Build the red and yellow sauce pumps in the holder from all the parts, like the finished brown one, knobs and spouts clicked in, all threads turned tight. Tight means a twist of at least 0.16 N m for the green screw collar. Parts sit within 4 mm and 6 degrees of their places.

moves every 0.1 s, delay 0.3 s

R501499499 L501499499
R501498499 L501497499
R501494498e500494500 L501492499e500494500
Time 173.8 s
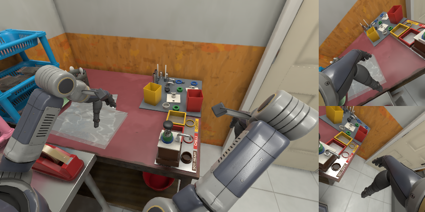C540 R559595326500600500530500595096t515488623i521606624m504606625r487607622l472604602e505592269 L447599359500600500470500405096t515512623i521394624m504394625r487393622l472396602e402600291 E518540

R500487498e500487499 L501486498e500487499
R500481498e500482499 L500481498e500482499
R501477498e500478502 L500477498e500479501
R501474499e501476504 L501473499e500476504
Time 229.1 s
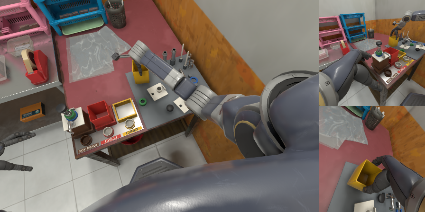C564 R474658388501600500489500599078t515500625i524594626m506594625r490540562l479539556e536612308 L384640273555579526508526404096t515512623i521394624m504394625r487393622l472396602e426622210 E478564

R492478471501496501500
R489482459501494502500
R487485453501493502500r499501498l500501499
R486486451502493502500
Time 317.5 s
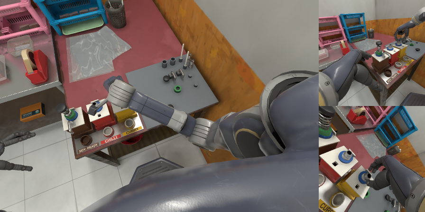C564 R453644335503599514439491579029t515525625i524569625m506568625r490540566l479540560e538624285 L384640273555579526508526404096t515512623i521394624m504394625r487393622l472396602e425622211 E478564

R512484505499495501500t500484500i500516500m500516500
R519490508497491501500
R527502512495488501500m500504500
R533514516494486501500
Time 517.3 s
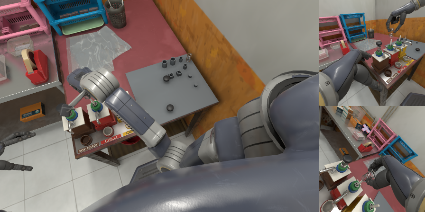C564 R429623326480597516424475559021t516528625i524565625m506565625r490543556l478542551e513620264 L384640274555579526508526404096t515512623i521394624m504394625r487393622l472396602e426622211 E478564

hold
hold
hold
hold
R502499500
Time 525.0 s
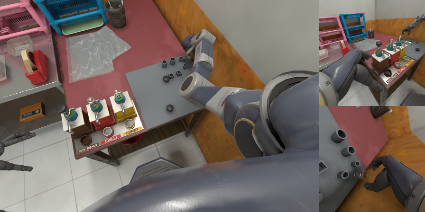C564 R544666421530592524439499579051t515514625i524580626m507580626r490540566l478539560e531605316 L384640273555579526508526404096t515512623i521394624m504394625r487393622l472396602e425622210 E478564

hold
R500500499500500499500
hold
hold
R500499499
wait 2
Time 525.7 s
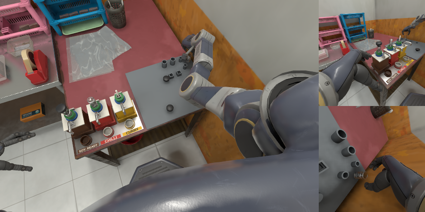C564 R544666421531592524439500579051t515514625i524580626m507580626r490540566l478539560e531605316 L384640273555579526508526404096t515512623i521394624m504394625r487393622l472396602e425622210 E478564

R501506498t500505500i500495500m500494500
R501514498
R500516498t500505500i500495500m500494500
R500513498500500501500t500505500i500494500m500494500
R501508499t500505500i500494500m500494500
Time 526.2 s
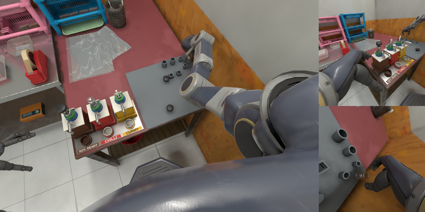C564 R544668421531592524439500579046t515516625i524577626m506578626r490540566l478539560e531605316 L384640273555579526508526404096t515512623i521394624m504394625r487393622l472396602e425622210 E478564

R501503499i500494500m500494500
R500501499t499505500i500494500m500494500
Rt499505500i500494500m500494500
Rt500506500i500494500m500494500
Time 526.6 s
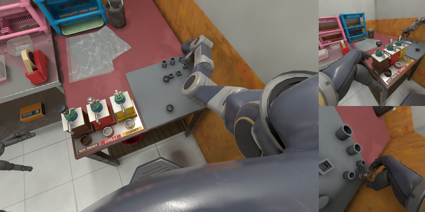C564 R544673421530592524439500579033t516522625i524570626m506570626r490540566l478539560e533605317 L384640273555579526508526404096t515512623i521394624m504394625r487393622l472396602e425622210 E478564

Rt500506500i500494500m500494500
Rt500503499i500498499m500498499
Rt501508498i499497499m500497498r500500499l501500499
Rt501513496i499496498m499495497r500500497l501500497
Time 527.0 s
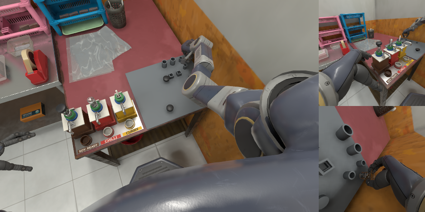C564 R544674421531592524439500579023t515526625i524564626m507564626r490540566l478539560e533605317 L384640273555579526508526404096t515512623i521394624m504394625r487393622l472396602e425622210 E478564

Rt501514496i499494498
Ri499493498m500493498r500500497
R500498499m500493497r500500497l501500497
R500491498t501512497
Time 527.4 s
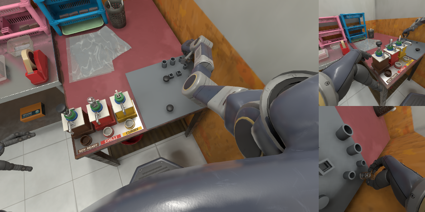C564 R544674421531592524439500579021t515527624i524564626m506563626r490540564l479539558e533605317 L384640273555579526508526404096t515512623i521394624m504394625r487393622l472396602e425622210 E478564

R498484497r500500497
R493477492500499500500r500500497l500500498e485505491
R486474485500497500500
R477475476500496500500
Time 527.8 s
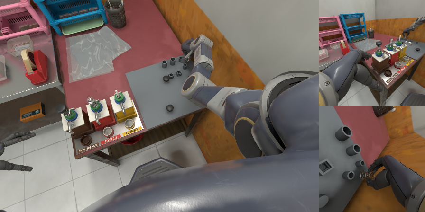C564 R544671421530592524439500579021t515527624i524563625m506563625r490540561l479539555e532605316 L384640273555579526508526404096t515512623i521394624m504394625r487393622l472396602e425622210 E478564

R469478469500495500500m500494498r500501498l500501498
R465480466499494500500
R464480465499494500500
R464480465500494500500r499501499l500501499
